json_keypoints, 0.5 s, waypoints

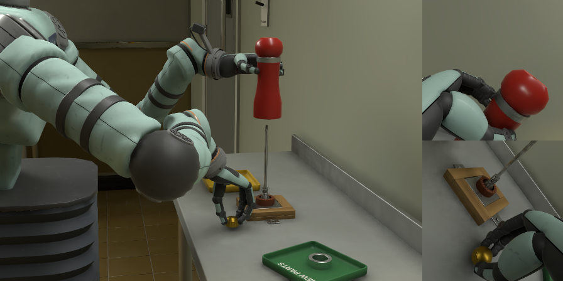R 439 -110 23, -1 0 -100, 98 21 -1, 17, tips 12 23 104, 20 54 106, 5 53 105. L 525 -20 294, 26 -96 -12, -97 -26 0, 37, tips 13 -14 105, 20 -64 105, 5 -63 105. Base. Camera 206 -1168 428, 17 96 -23, 98 -18 0
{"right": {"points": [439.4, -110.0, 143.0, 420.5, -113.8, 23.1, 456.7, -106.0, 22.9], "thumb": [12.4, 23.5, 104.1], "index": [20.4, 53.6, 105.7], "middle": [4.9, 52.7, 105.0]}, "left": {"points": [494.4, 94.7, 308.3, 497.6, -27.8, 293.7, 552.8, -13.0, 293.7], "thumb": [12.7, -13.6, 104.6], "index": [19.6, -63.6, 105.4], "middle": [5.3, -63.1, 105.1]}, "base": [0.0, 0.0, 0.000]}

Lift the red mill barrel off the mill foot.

{"right": {"points": [439.2, -110.0, 135.5, 427.9, -112.3, 15.5, 449.4, -107.7, 15.4], "thumb": [13.4, 29.4, 103.5], "index": [19.7, 49.8, 104.9], "middle": [4.9, 50.8, 105.0]}, "left": {"points": [491.2, 103.0, 308.9, 503.7, -17.3, 294.3, 544.3, -5.7, 294.3], "thumb": [14.9, -30.9, 101.4], "index": [19.0, -55.1, 104.3], "middle": [5.2, -54.8, 103.0]}, "base": [0.0, 0.1, 0.000]}
